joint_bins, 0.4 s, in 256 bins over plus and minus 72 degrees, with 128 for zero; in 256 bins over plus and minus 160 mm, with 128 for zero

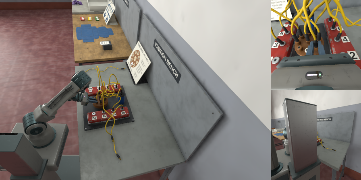R joints 60 54 46 137 -127 91 -23, 417 -296 124, 21 -86 -47, -97 -24 0, 14. Torso joints 563. Base. Camera -518 -511 1210, 70 -8 -71, -3 -100 9

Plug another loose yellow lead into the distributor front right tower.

125 130 125 128 126 132 131 0 128 128 128 128
